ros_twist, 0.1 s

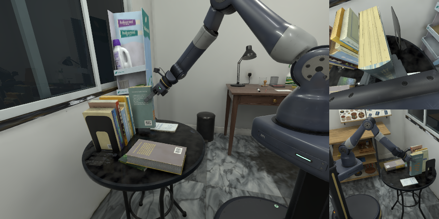R 480 -486 196, 70 -31 -64, -41 -91 -1, 37. Base. Camera 589 306 390, -24 -92 -31, -96 26 -4

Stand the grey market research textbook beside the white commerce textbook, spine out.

twist: {linear: {x: 0.148, y: -0.059, z: -0.002}, angular: {x: -0.03, y: -0.09, z: -0.03}}
gripper: {position: 0.023}
cmd_vel: {linear: {x: 0.000, y: 0.000}, angular: {z: 0.00}}
